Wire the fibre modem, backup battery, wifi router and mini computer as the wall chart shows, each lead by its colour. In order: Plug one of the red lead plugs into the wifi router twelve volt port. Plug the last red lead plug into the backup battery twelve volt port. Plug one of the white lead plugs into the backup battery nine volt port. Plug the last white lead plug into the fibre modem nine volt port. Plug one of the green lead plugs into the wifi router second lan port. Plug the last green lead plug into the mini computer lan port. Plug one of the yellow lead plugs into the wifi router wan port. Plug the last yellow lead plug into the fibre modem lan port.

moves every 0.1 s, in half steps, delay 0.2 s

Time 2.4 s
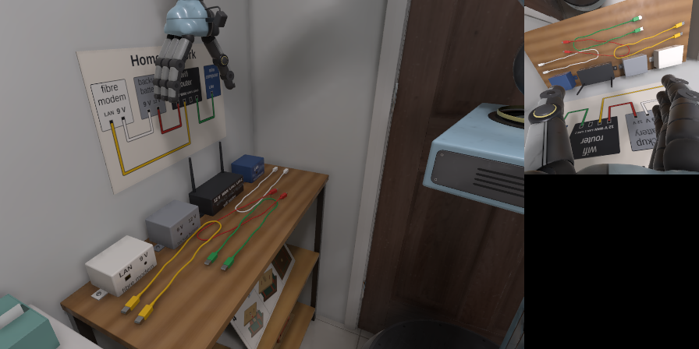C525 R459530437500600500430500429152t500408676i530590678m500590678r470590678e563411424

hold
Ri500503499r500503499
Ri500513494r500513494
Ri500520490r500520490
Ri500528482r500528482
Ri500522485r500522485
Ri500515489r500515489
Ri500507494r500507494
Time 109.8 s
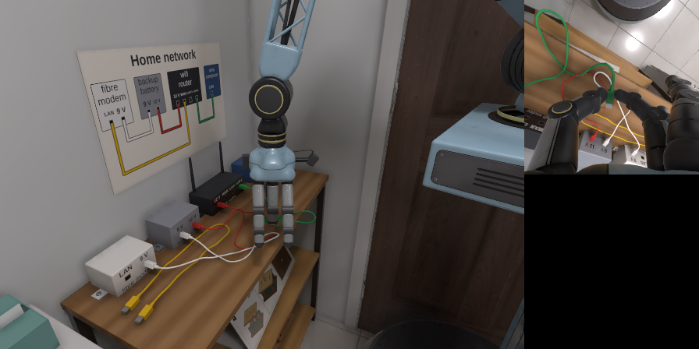C525 R502599408499600500494500400008t500482676i530595676m500514678r470595676e539421399

R515504603500520500500
R512504603500514500500
R510504603500512500500
R508504604500510500500
R507506605501508502500
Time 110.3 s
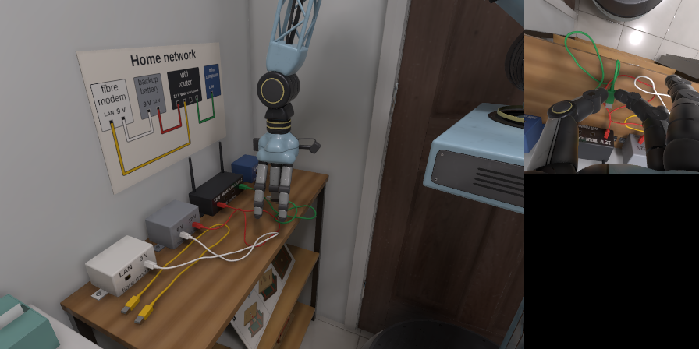C525 R506600433500600500472500404008t500482676i530595676m500514677r470595676e542422415

R505510604501508502500e507518557
R501512602
R498512602
R498516602
R497516603
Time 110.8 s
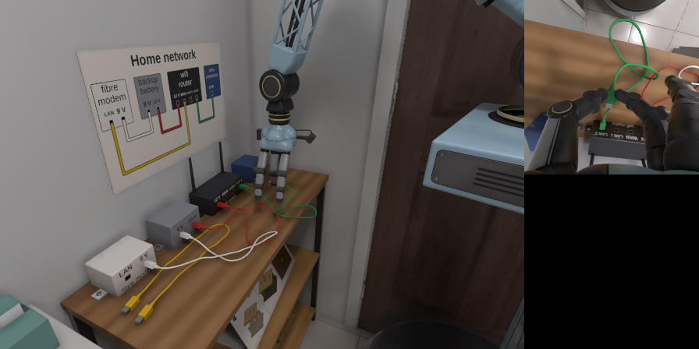C525 R507602459499600500467500406008t500482676i530595676m500514677r470595676e545426432

R493516602503500500500
R493516599
R488520584
R482522571
R475522545501500502500
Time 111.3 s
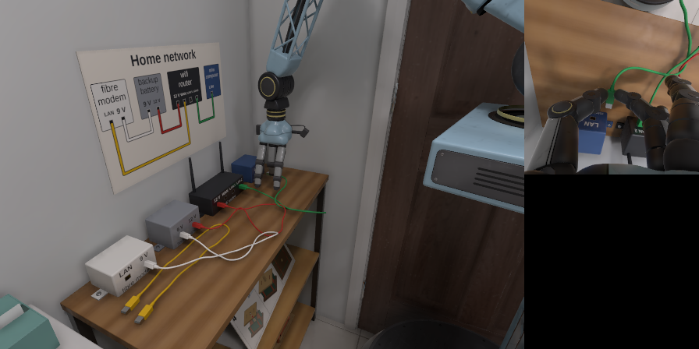C525 R507606484500600500467500406008t500482676i530595676m500514677r470595676e548434447

R474518525
R482510507
hold
R500500500
hold
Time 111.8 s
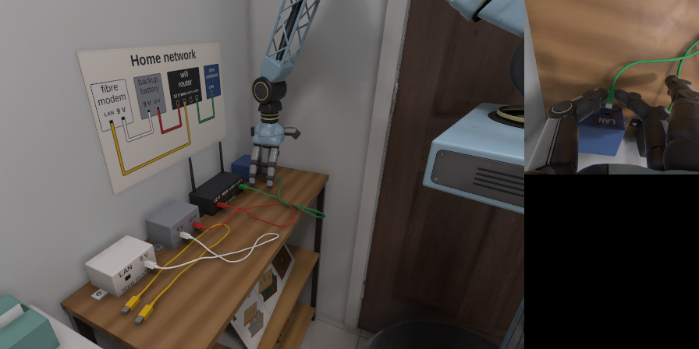C525 R502611493499600501466500406008t500482676i530595677m500514677r470595676e546442454

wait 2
Ri500502499m500478490r500502499
Ri500510495r500510495
hold
Ri500510495r500510495
Ri500509494r500509494
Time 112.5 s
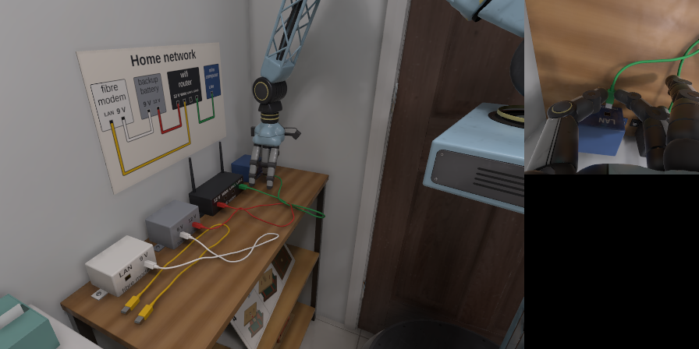C525 R502611493499600501466501406008t500482676i530597675m500514677r470597675e546442454

Ri500509494r500509494
Ri500509494r500509494
Ri500509494r500509494
Ri500509493r500509493
hold
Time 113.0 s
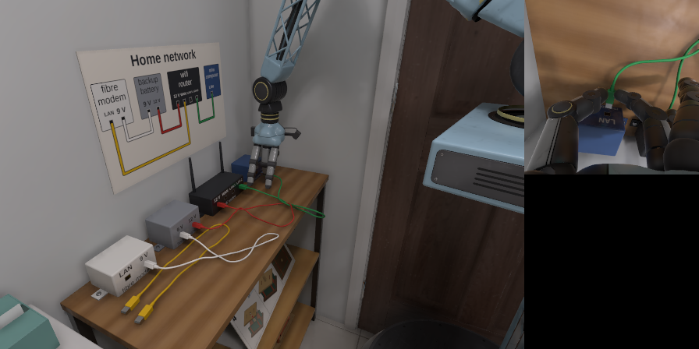C525 R502611493499600501467501406008t500482676i530612667m500514677r470613666e546441454

hold
hold
hold
hold
hold
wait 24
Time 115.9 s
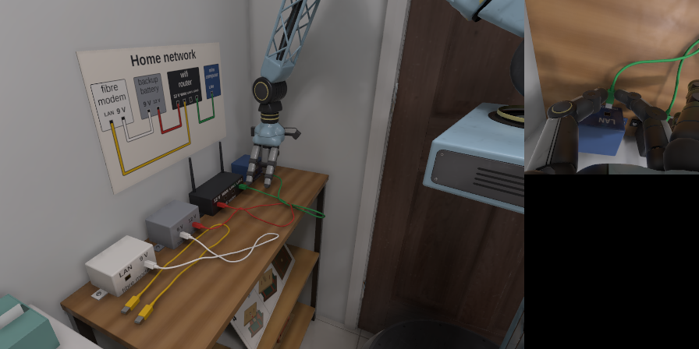C525 R502611493499600501467501406008t500482676i530621660m500514677r470621660e546441454

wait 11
R490500504e491504492
R481500509
R478500508
R487500509
R490498506
R491498505
R493500504
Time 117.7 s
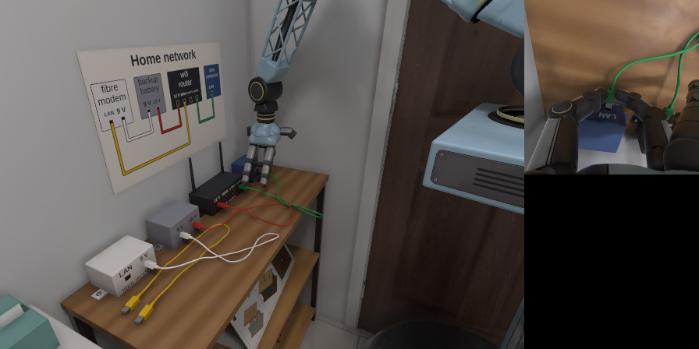C525 R498611494499600501467501406008t500482676i530621660m500514677r470622660e544443453

R494500502
R494500502
hold
hold
hold
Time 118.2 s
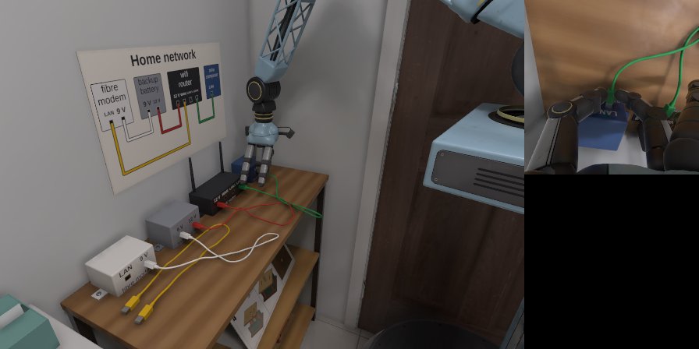C525 R497611495499600501466501406008t500482676i530621660m500514677r470622660e543444453

R491498502
R488498505
R485498505
R485500505
R488500505
R491500502
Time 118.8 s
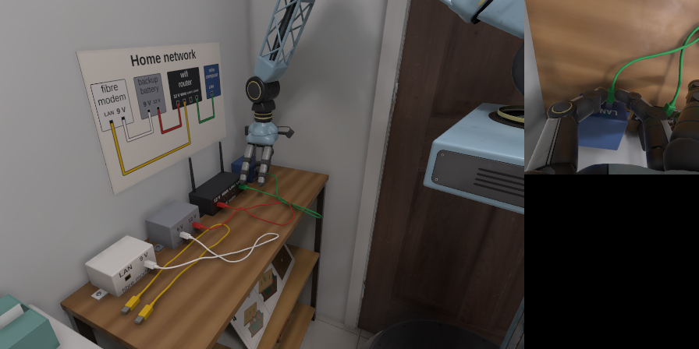C525 R497610495500600501466501406008t500482676i530621660m500514677r470622660e543444453

hold
R491500502
R491500502
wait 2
R503500497
R512500492
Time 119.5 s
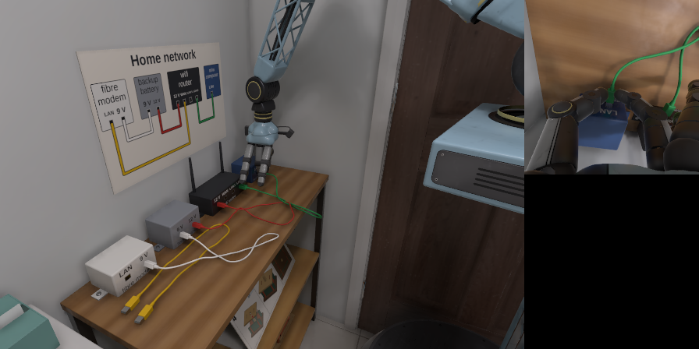C525 R497610495500600501466501406008t500482675i530621660m500514677r470622660e543444453

R521500490
R521500490
R513500494
hold
hold
